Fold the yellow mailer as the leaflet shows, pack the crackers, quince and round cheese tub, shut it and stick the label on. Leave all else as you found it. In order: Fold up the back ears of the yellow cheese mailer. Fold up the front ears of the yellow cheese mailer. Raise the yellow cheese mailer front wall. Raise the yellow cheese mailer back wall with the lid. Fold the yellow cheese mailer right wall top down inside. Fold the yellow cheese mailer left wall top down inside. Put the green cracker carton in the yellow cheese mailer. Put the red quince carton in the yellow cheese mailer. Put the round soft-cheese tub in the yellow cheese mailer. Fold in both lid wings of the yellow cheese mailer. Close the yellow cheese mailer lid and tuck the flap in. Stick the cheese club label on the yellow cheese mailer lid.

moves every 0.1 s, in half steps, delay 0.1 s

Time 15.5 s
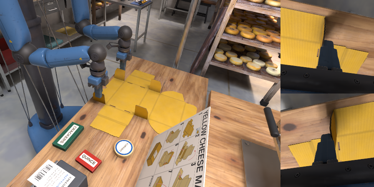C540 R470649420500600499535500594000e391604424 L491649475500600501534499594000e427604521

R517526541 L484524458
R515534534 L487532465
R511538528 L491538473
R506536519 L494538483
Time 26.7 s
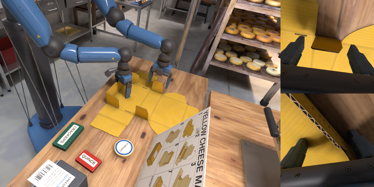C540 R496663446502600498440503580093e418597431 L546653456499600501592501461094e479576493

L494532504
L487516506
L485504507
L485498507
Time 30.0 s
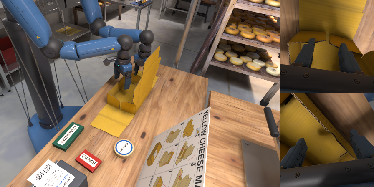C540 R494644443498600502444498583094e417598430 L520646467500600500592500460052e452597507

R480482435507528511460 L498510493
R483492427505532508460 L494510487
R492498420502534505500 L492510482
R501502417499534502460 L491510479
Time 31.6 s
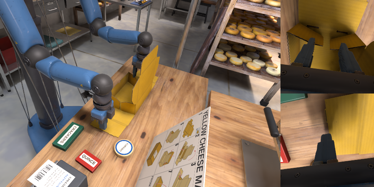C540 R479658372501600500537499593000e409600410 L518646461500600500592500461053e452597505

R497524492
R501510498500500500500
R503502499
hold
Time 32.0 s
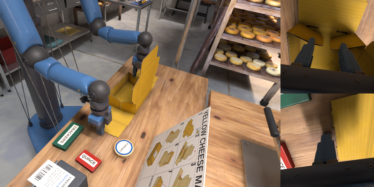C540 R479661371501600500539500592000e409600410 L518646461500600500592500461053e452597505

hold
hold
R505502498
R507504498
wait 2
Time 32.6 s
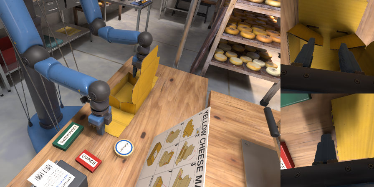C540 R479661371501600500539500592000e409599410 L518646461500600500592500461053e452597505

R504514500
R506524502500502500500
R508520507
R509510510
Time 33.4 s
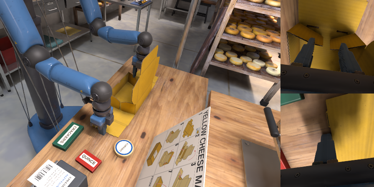C540 R480663373500600499540501592000e410599411 L518646461500600500592500461053e452597505

R505476508510500497500
R507468511515500493500
R511466517521500491500
R513468522526500488500
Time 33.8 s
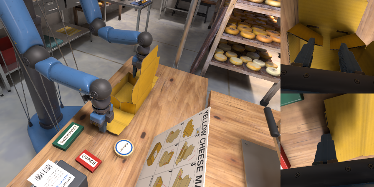C540 R481657374503600506540493591000e409599409 L518646461500600500592500461053e452597505

R515470527528500489500
R518474532528498489500
R519482535526498488500
R520490538523500490500
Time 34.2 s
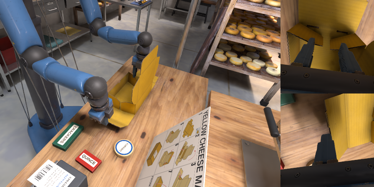C540 R483650379511596525538473588000e409599407 L518646461501600500592500461053e452597505

R518498537520500493500
R517508534515500495500
R515520527512500496500
R513532522510500495500
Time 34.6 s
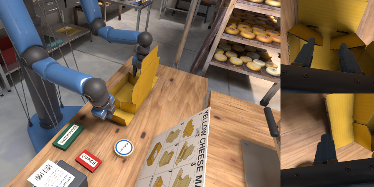C540 R486650387516592537536460584000e410599408 L518646461500600500592500461053e452597505

R510546514
R507548509
R507516509
R510478514500500500540
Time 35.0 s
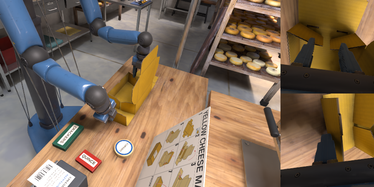C540 R487658389518590540536456582000e410599408 L518646461500600500592500461053e452597505

R512462519500500500540
R511460521500500500540
R512464524500500500540
R514470525500500500540
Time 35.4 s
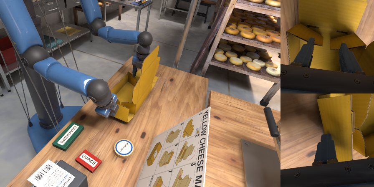C540 R489649394518590540536457583010e409599410 L518646461500600500592500461053e452597505

R515478527502500501540
R518486532502500501529
R521492540
R525496546
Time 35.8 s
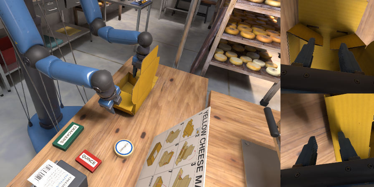C540 R492645401518590540536456582053e410599411 L518646461500600500592500461052e452597505

R527502549
R527510549496500499484
R525514542485504494500
R524516533474508490500
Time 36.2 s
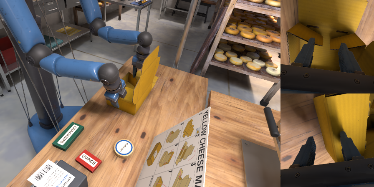C540 R496645410519590538536457583053e410600415 L518646461501600500592499461053e452597505

R520520520468510488500
R512522507466508487500
R510526497464508487500
R508530495464508487500
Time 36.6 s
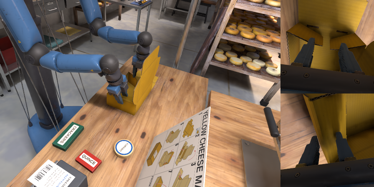C540 R499648414530594515538473589038e403602421 L518646461501600500592499461053e452597505

R509534493465506485500
R507538492465504485500
R505538491467502490500
R504534491473500492462
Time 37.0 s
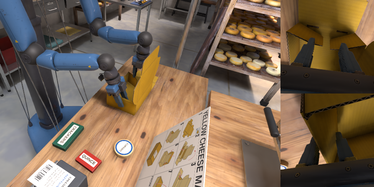C540 R500656413541590488540494592038e397604424 L518646461501600500592499461053e452597505

R502524488482500495500
R499512487
R496504483495500502500
R495502479495500502500
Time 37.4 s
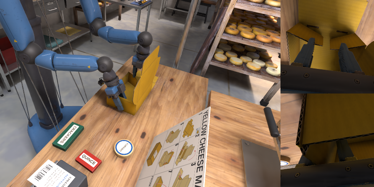C540 R500659412543588481540500592035e395604424 L518646461500600500592499461052e452597505

R497502480493502502500
hold
hold
R501500492496500500500
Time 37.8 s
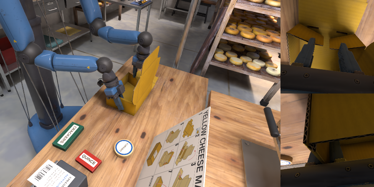C540 R499659410542588480540501592014e395604424 L518646461500600500592499461052e452597505

hold
hold
hold
hold
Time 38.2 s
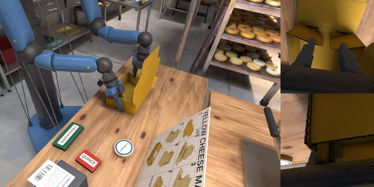C540 R499659410543588480540501592013e395604424 L518646461500600500592499461052e452597505

hold
R500508494493500502510
R501516492490500503506
R500524489488500504500
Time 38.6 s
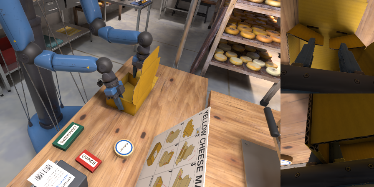C540 R499659410542588480539502592013e395604424 L518646461501600500592499461052e452597505

R499526487485502507500 L497522501
R499516487485502505500
R498506489488500504500
R500506489
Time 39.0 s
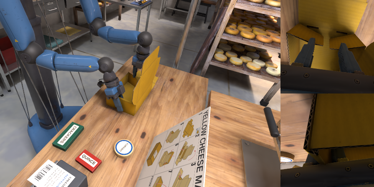C540 R499660409539588473539511592020e397604424 L518646461501600500592499461052e452597505

R500508489
R500516489
R500524489
R500532489
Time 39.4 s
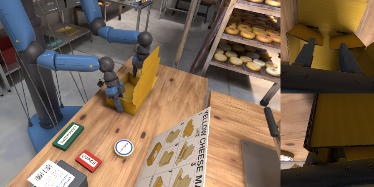C540 R499660409539588473538511592020e397603424 L518646461501600499592499461052e452597505

R500536489
R498540489
R498542489
hold
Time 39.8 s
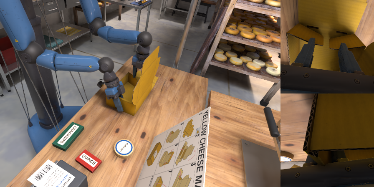C540 R499660409539588474538511592020e397603424 L518646461501600499592499461052e453596505

R498538489493504502506 L497518501503500503497
R500532489494504500500 L497496501
R501522492496504499500 L499474504500498504500
R502516494497504497500 L513472518499490502500
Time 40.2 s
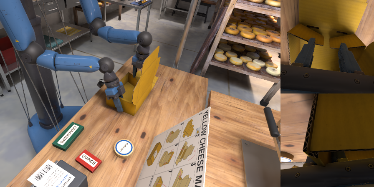C540 R499660409538589474538510592020e397604424 L517645461500600500592500461052e452597505

R503510497 L521488534502480501500
R503510497498502495500 L523504536502472501497
L520512533501466503500
L517516530501464503497
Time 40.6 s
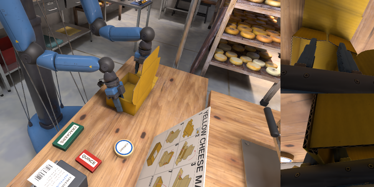C540 R499660409539589475539509592026e396604424 L522643469499600500598501481046e454597507

L515520527502464501500
L515522527500464500497
R503512497496502499500 L515522529500462500500
L514522531502462501497
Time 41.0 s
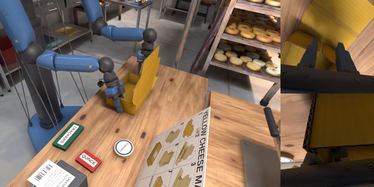C540 R499660409539588474539509592026e396604424 L524646475498600500600502505040e454597510

R503512497 L515522534502464501500
L518522537500464500497
L519520539501464498500
L519516539501464498497
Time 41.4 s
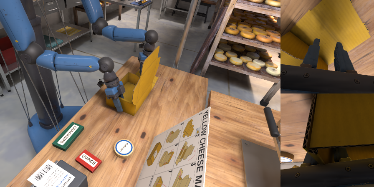C540 R499660409539588474539510592026e396604424 L527651484498600500593501537034e454597512

L520514538500464500500
L522512538500464500497
L523508536501464498500
L521506536501464498497
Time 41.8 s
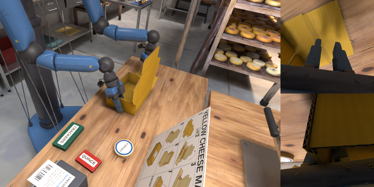C540 R499660409539588474539510592026e396604424 L532653493499600500579501561028e456597515

L521508536500464500500
L521510534500464500497
L520510533500464500500
L518514532500464500497
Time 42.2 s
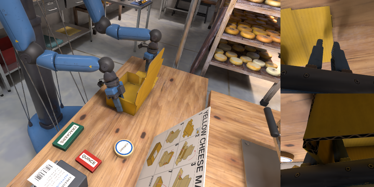C540 R499660409539588474539510592026e396604424 L535655500499600499562501579022e458596517

L518520532500466500500
L512526524500474500497
L510530514501482498500
L505520504503490499497
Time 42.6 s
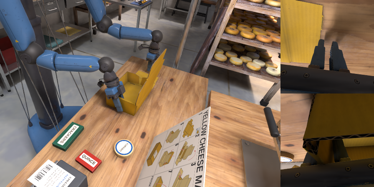C540 R499660409539588474539510592026e396604424 L538660506500600499541501591016e460596519

hold
L503500499500500500497
hold
L503502499500502500497
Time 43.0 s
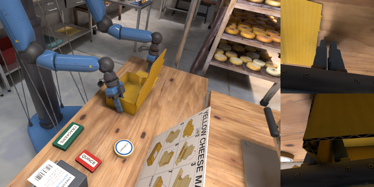C540 R499660409539588474539510592026e396604424 L538661506500600500539500592010e460596519

R503512497499502497497
R506506502505502493500 L501502498499500502497
R508498507514502490500
R507496509514502492477 L502502501500500500500
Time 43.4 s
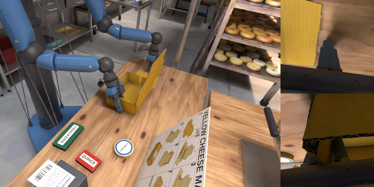C540 R499659410541588477539505592023e395604424 L538661506500600499540501592000e460596519

R506498507
R501500498498500499500
R497498490494500500500
R495498490493500502500
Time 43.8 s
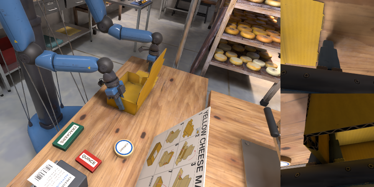C540 R500659410542589481539501592013e395604424 L538661506500600499540501592000e460596519

R497500492
hold
hold
hold
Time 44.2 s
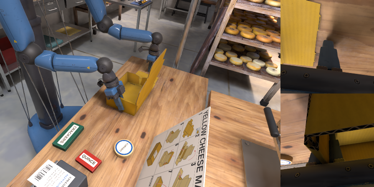C540 R499659409542589480539502592013e395604424 L538661506500600499540501592000e460596519

R499508497494500500510
R499516497491500501506
R498522495487500506500
R495526492483502506500
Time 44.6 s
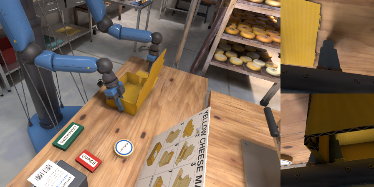C540 R499660409540589477539506592023e396604424 L538661506500600499540501592000e460596519

R497514490483502504500
R497504492486502503500
hold
R500508496 L501498498
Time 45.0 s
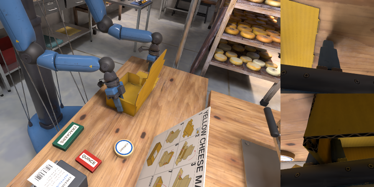C540 R499659408538588472539512591019e396604424 L538661506500600499540501592000e460596519

R500516496
R499524497
R499532497
R499536497
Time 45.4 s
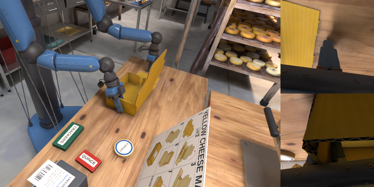C540 R499660408538588472539512591019e397603424 L538661506500600499540501592000e460596519

R498538495
R500540496
hold
R500536496494500498507
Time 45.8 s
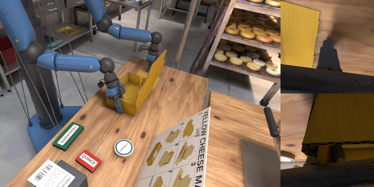C540 R499661408537589473539512591019e398603424 L538661506500600499540501592000e460596519

R501530498495500496500
R502520501498500495500
R504514501
R504508501498500493500
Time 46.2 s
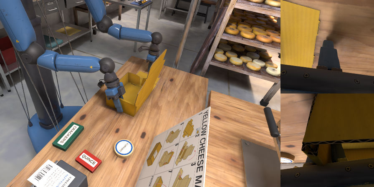C540 R499660408537589474539511592026e397604424 L538661506500600499540501592000e460596519

R504508501
hold
R502510501
hold
hold
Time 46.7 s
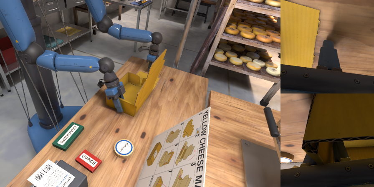C540 R499660408539589474539510592026e396604424 L538661506500600499540501592000e460596519

hold
R501512503507506492500 L506514489500504500500
R501514503517508489480 L510526478500506500500
R502514501512506492500 L505518476
L499508480500502500500
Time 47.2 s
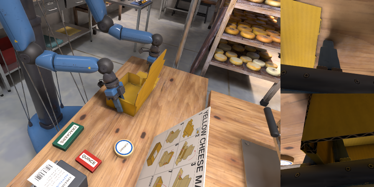C540 R499660409541589480542501591026e396604424 L539663504500600500542500591000e462595518

L496508481
L494506483
L495498485
L497488490
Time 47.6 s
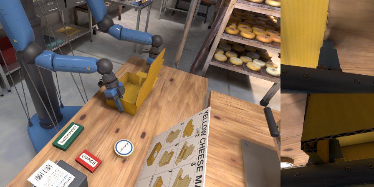C540 R499660409542589481542500591013e395604424 L539663501500600500542500591000e461595517

L495474490492500505500
L494468487484500509500
L492466482479502511500
R501514498 L490466477476502512500
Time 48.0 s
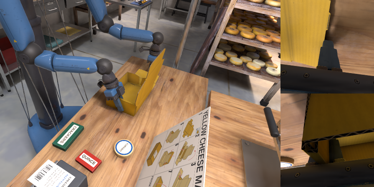C540 R499660409542589481542500591013e395604424 L538656500496599491542510590000e462595518

L485470471474500513500
L484476468474500513500
L481482465476502512500
L480488462478502513500
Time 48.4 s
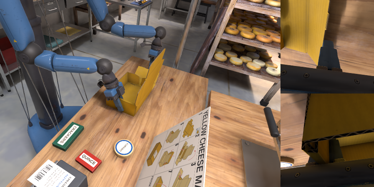C540 R499660409542589481542500591013e395604424 L536650496489596475541527587000e464594520

L478500462481502512500
L482512463484500509500
L488520470489500507500
L490532477492500503500
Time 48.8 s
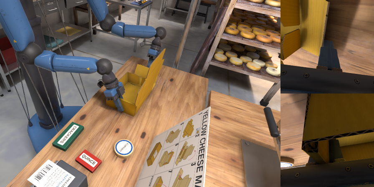C540 R499660409542589481542500591013e395604424 L533650488483591463539541583000e464594520

L491544484495500502500
L495546490
L495516490
L493480485500502500540
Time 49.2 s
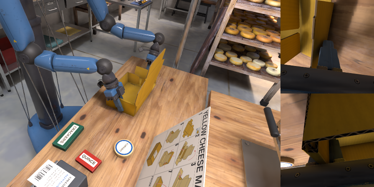C540 R499660409542589481542500591013e395604424 L531657485482590460538544581000e464594519

L491462479500502500540
L490458477500500500540
L488464476499500502540
L488470474499500502540
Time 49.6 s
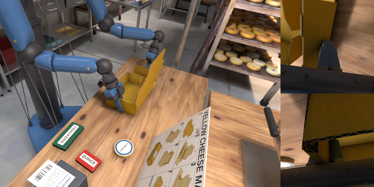C540 R499660409542589481542500591013e395604424 L529650482482590460538544581000e461595518

L487478472499502502540
L485486466500502500540
L481492459500500500540
L477496453499500502540
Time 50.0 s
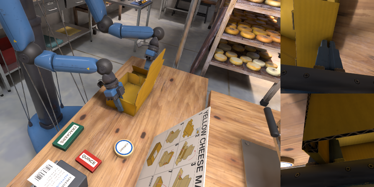C540 R499660409542589481542500591013e395604424 L527645475482590460539544581019e459596516

L474504450499500502528
L476510450503500499496
L480514456505496487500
L486516463510492474500
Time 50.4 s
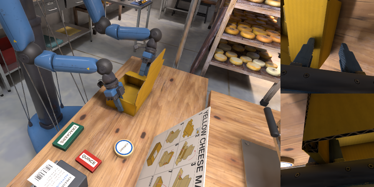C540 R499660409542589481542500591013e395604424 L522645465484590460538543582054e455597513

L495518474510492467500
L502522488511492466500
L508526497512492464500
L510528497513494464500
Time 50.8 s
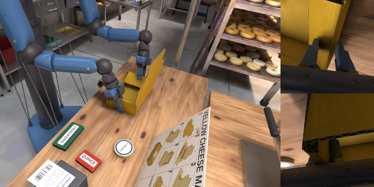C540 R499660409542589481542500591013e395604424 L521649460508594467541527587037e443601514

L509532499512494464500
L509536499511496466500
L508538501512498468500
L509534504510498474463
